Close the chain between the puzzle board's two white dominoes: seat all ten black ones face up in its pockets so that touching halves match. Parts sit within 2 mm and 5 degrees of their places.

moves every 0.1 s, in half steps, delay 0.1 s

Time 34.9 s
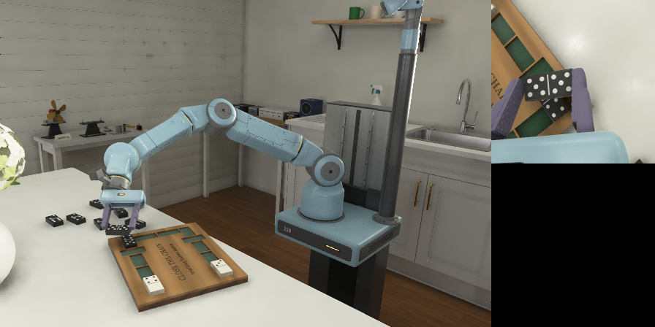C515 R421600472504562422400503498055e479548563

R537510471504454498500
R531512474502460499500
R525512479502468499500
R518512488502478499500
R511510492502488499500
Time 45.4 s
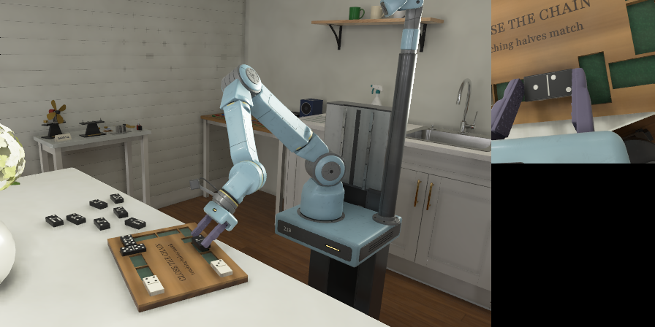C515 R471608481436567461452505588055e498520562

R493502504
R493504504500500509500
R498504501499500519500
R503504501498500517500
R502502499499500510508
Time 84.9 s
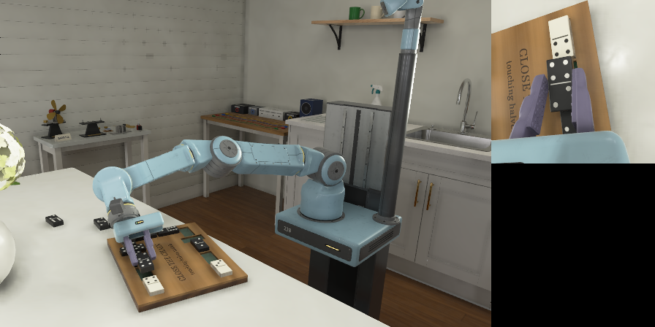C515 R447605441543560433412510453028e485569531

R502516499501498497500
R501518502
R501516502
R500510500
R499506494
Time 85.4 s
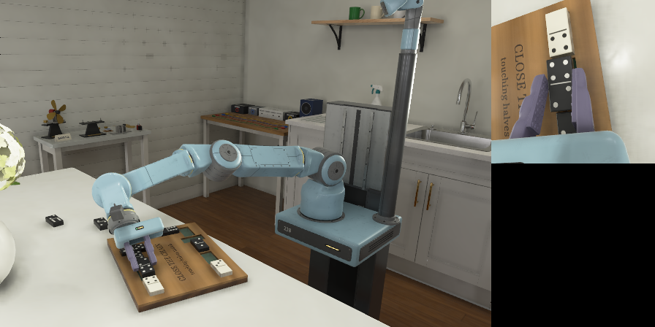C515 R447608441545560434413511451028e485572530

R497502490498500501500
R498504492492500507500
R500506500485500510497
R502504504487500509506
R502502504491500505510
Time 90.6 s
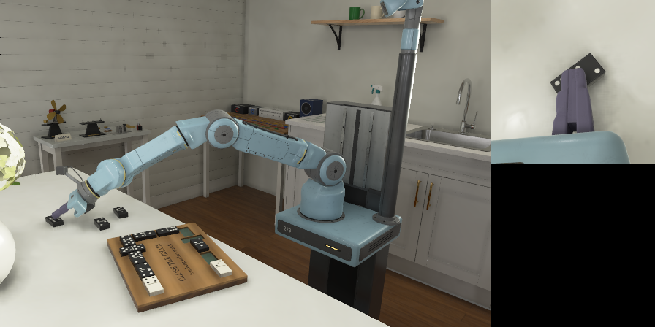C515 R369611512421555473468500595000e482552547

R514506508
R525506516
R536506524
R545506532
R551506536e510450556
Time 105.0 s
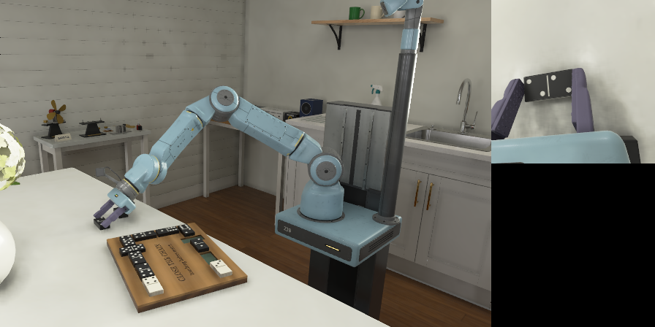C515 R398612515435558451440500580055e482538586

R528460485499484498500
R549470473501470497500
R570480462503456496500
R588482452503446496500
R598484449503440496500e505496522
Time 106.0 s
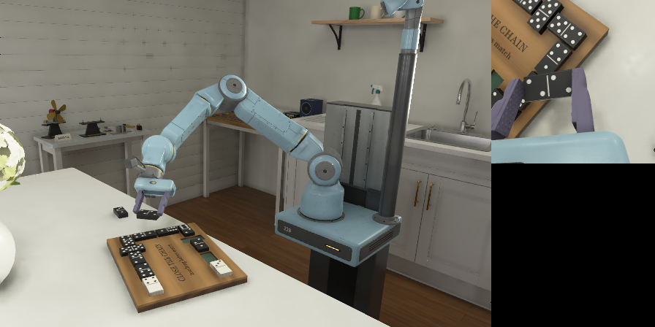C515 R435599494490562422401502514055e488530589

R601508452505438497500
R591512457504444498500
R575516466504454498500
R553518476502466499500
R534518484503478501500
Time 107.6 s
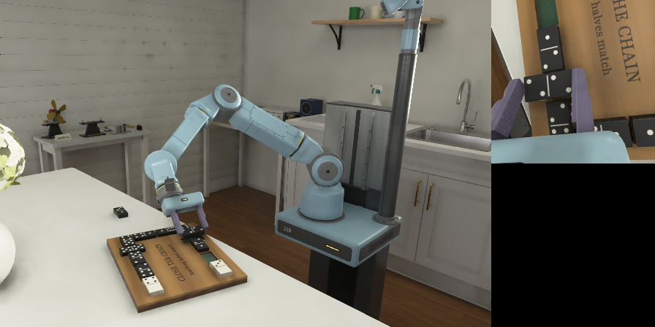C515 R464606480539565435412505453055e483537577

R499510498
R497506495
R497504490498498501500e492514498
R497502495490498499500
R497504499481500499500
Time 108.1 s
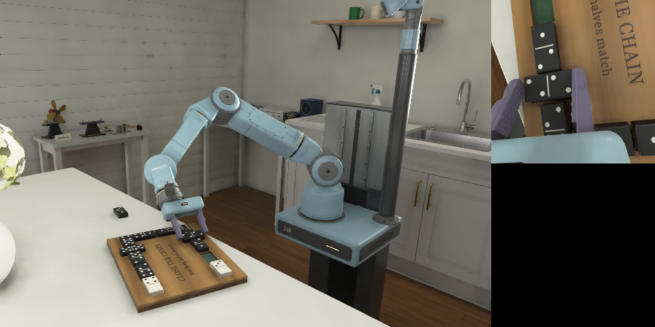C515 R464609480539565435413505452056e482539576

R498504501482502501500
R498502501489502501510
R497500499496502500508
hold
hold
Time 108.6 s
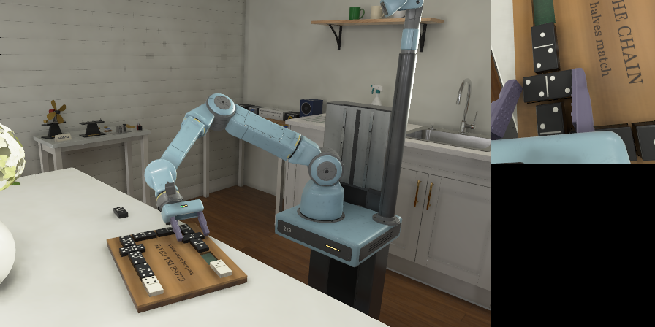C515 R464609480539557428412500452064e479545582

hold
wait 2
R500486500
R498472501500500500477
R494470506500510500500
R487478509500522500500
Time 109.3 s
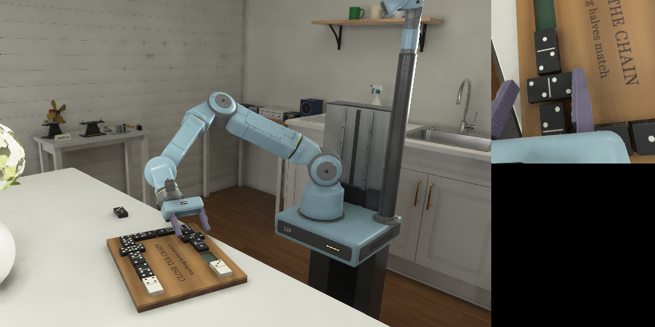C515 R464606480539557428412500452062e480543582

R478482514500532500500
R472486520500542500500
R467488523500552500500
R462488527500556500500
R461490528500558500500
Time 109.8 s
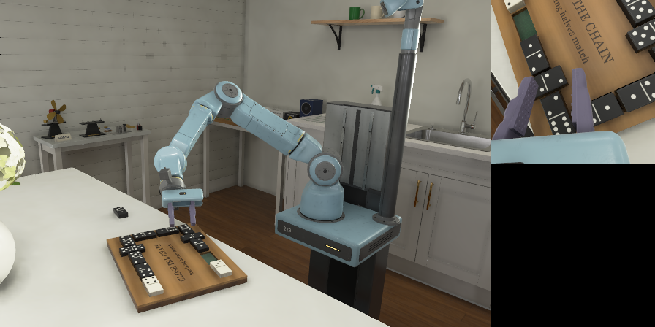C515 R457601485509557418401500489041e486532591

R462492530500558500500
R463494529500558500500
R463494532501558502500
R461494533499558503500e514482501
R460496535498560501500e513480491
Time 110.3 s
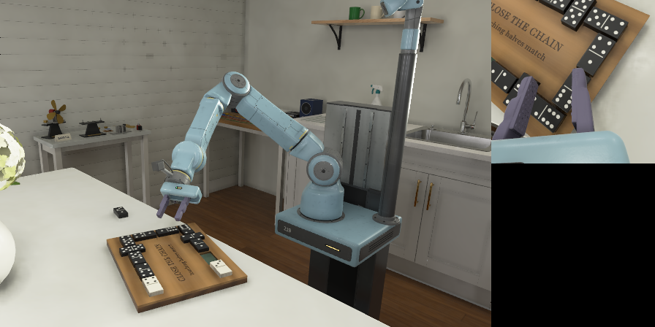C515 R447600492469558424407500538041e491527595

R460498535500560500500e514478479
R461498537501562502500
R461498537501564502500
R462498539500564500500
R464500538500564500500
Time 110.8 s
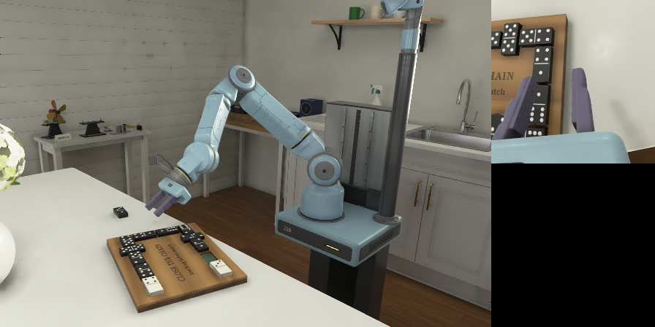C515 R436599504430558457448500585041e495520586

R463500541500564500500
R465502540500564500500
R466502539500562500500e500506441
R466504539500562500500e496514443
R467506541500564500500e492520443
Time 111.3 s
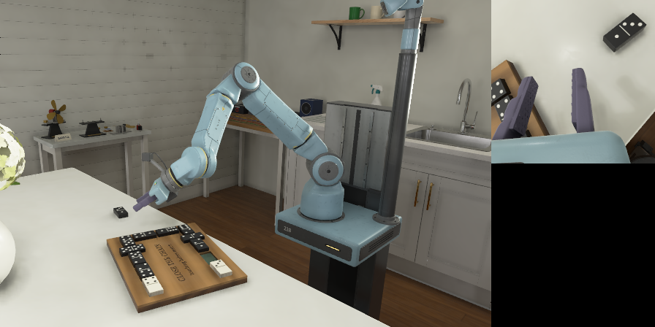C515 R427600515419558504505501600041e496520570

R471506539502564499500e489528442
R471508539500564500500e485534444
R471512539500564500500e482540446
R473512538500562500500e478546448
R476514531500554500500e480548454
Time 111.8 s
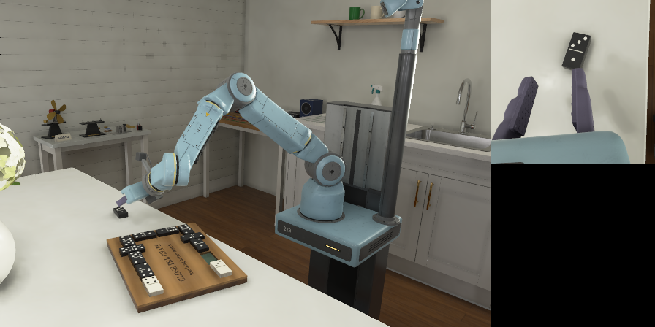C515 R420602525433558545556500583041e493527559

R480516527500546500500e482546462
R487514518500532500500e482538476
R492512511500522500500e489526483
R495508507
R496506502500504500500
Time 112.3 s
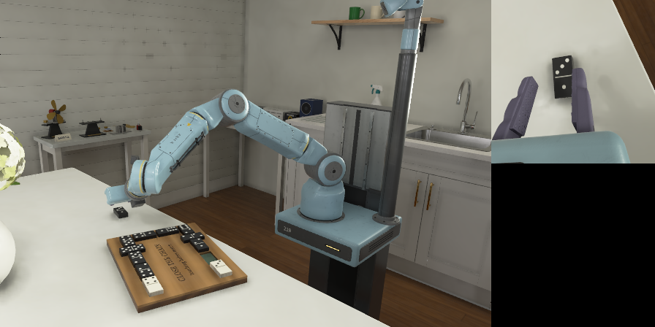C515 R415606532455559567583500555041e488538550

hold
R500502500
hold
hold
R494514506
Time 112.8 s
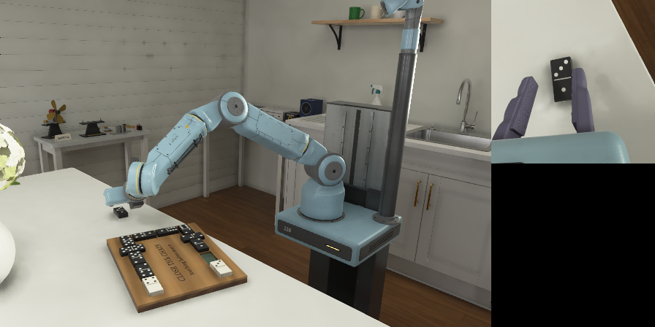C515 R415606532456559568584500555041e488538550

R489530513500498500500
R491534512
R497524504500500500490
R501512497
R499506498500500500485
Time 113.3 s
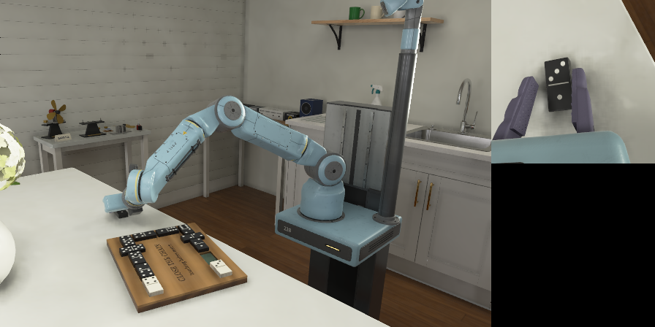C515 R414613534455559568584500555037e486541550

R497502499
R496502497
hold
hold
hold
R500486500
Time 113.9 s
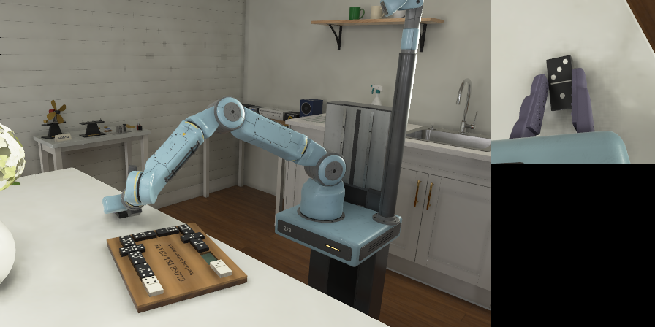C515 R413613533455558568584500555028e486542549

R501470497500498500500
R506458490501488502500e512470514
R513460482500478500500
R520474471498466501500
R526488461498456501500
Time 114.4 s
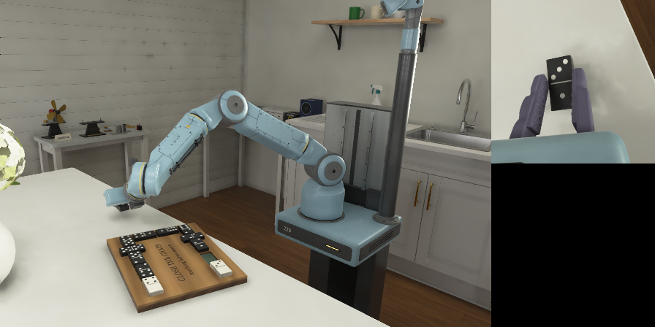C515 R415605531447558562576500564028e490533553

R533492452498446501500e523456533
R537486448498440501500e522456540
R540484444497438499500e520458541
R541488441497438499500e519464542
R540490444497438499500e512472543
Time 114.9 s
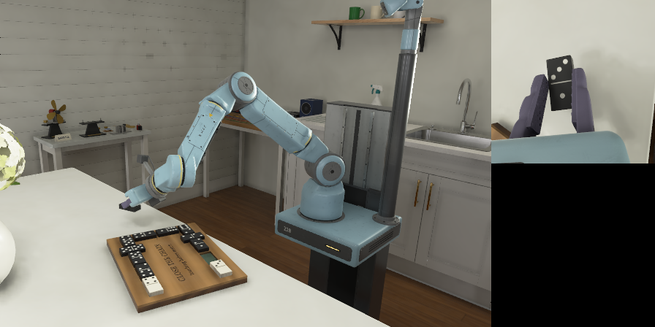C515 R423602518425559530539502592028e495524561

R543492445499438498500e509478545
R545492444499438498500e504486545
R545494444497438499500
R545494444497438499500
R547496445497438499500
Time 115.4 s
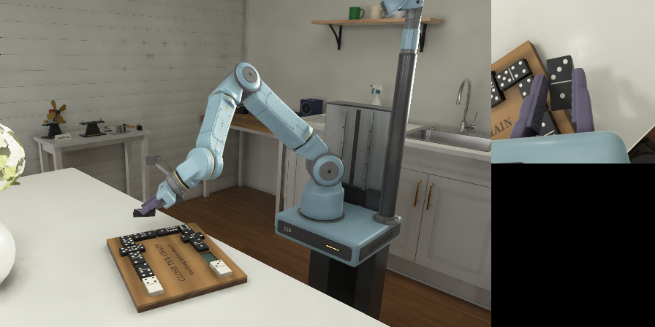C515 R435599503422560483481504598028e497519572

R547498445499438498500e484514545
R548498446498438496500
R548498446498438496500
R548498446499438498500
R549500448499438498500
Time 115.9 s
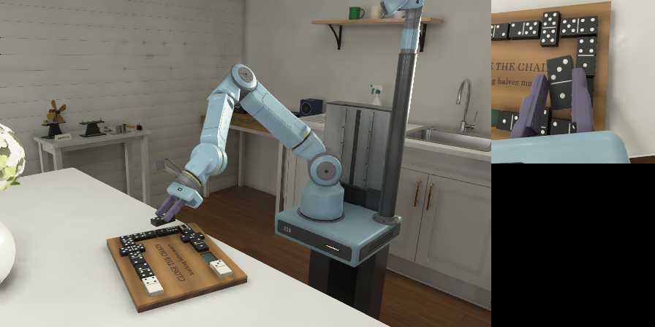C515 R449598488445560442430506571028e494521582

R549502448500438496500
R550504450500438496500
R550504450499438498500
R548506454501440497500
R549508455501440497500
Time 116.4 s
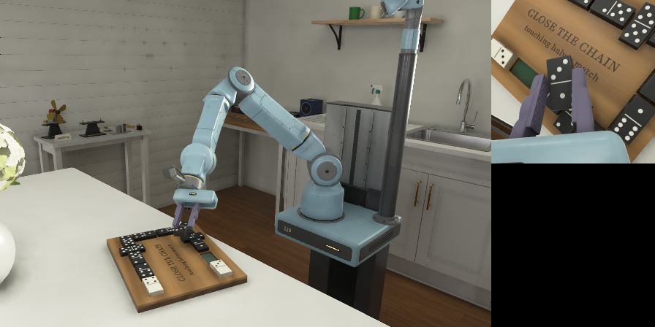C515 R463599474488561421403507521028e493523579

R551510456501440497500
R547512461501444497500
R543512463501450497500
R537514471501456497500
R525514479502470499500e485532469
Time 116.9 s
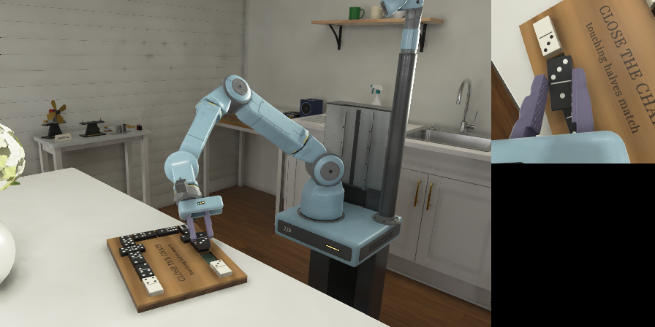C515 R476601462530561427406509468028e490529564

R516512487502482499500e489524481
R510508492502490499500
R504506498500496500500
R500502500
hold
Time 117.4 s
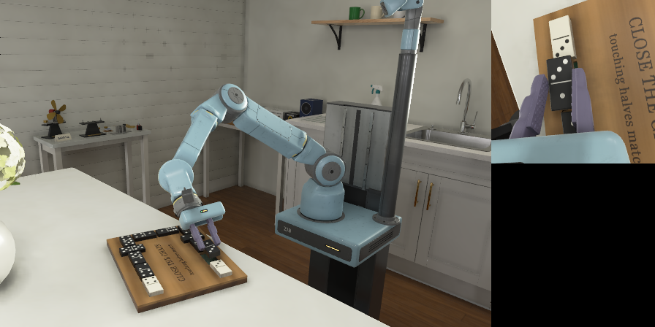C515 R480604459543562434412510453028e487535559

hold
hold
R500504500
R500508500
R499514503
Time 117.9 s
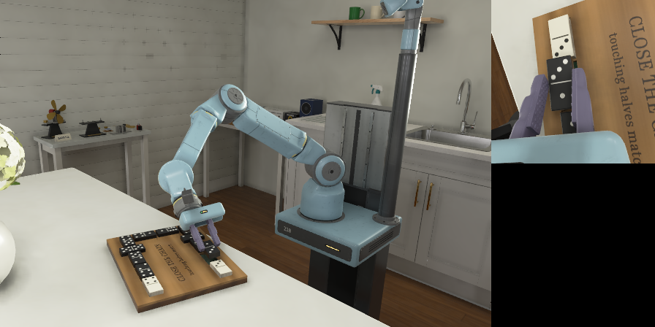C515 R480605459543561434412510453028e487535559

R499518503
R501516502
R500510500
R497504495
R497502490
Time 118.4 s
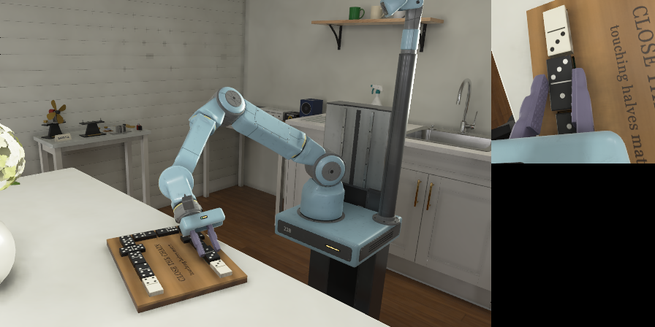C515 R480608459543561433412510453028e486537559

R499504494491500505500
R499504498484502509497
R501504502486502508500
R501502502492500507508
hold
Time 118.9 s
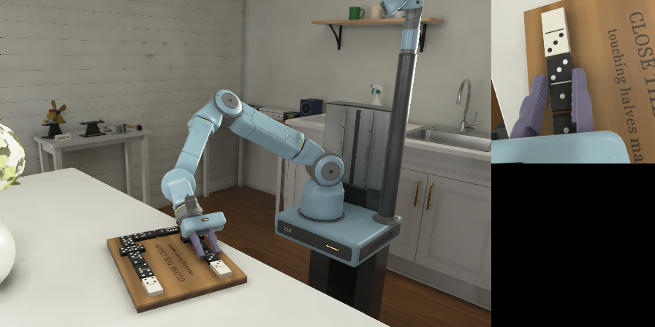C515 R480609458539557428412502453028e484539562

R497500499498500501500
hold
R500500500
hold
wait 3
R500486500
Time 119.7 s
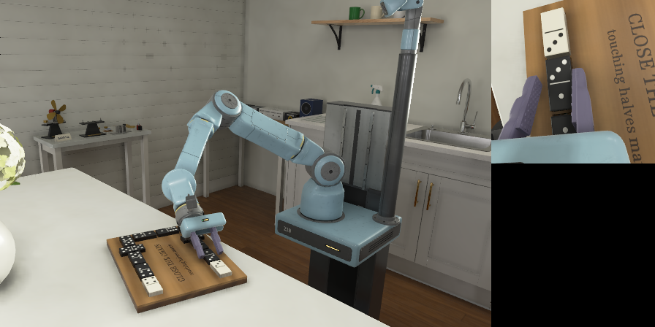C515 R480609458539557428412500453036e483540563

R501470502500500500536
R506452506500502500500
R511442517500506500500
R526434536500512500500
R540432553500516500500
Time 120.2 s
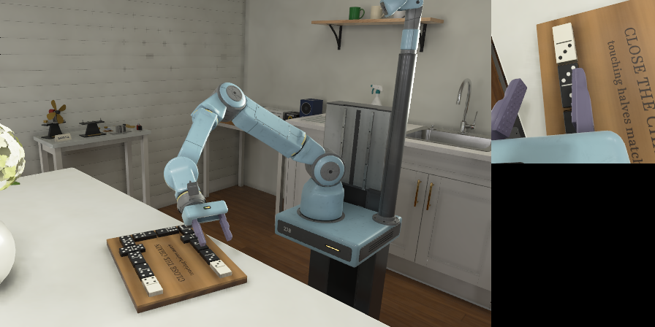C515 R481600460537557427411500454061e487533565

R551434568500520500500e553424580
R556440577500524500500e561426590
R559448579500526500500e566436592
R558458578500524500500
R550472566500520500500
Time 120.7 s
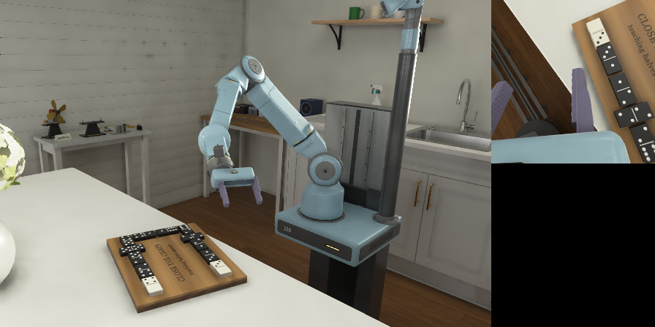C515 R494583478522557421404500474072e503513587

R537482551500516500500
R522492527
hold
R499500498
hold
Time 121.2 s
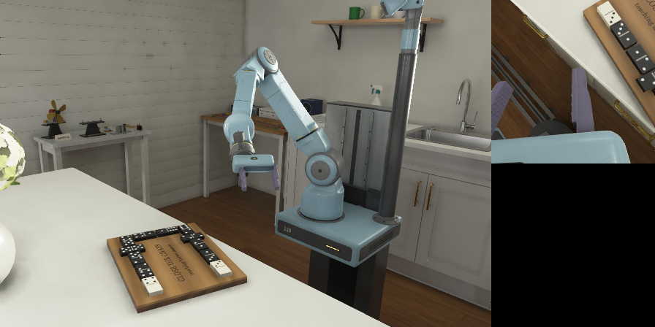C515 R503578489512557419401500485072e512507599

hold
R500500500
hold
hold
hold
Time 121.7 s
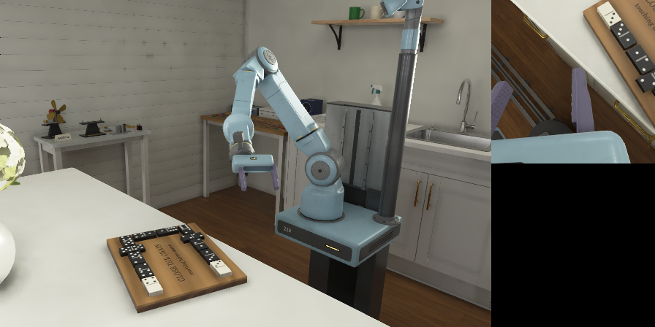C515 R503578489512557419401500485072e512507599

hold
hold
hold
hold
hold
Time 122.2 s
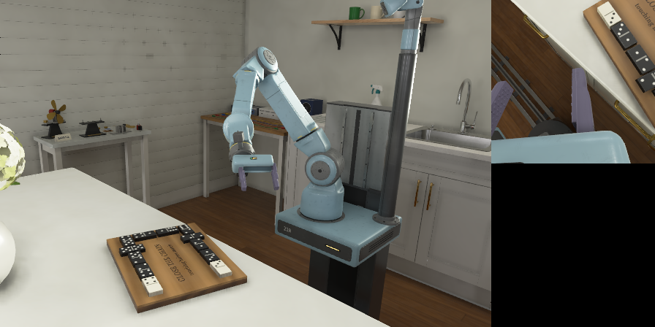C515 R503578489512557419401500485072e512507599

done
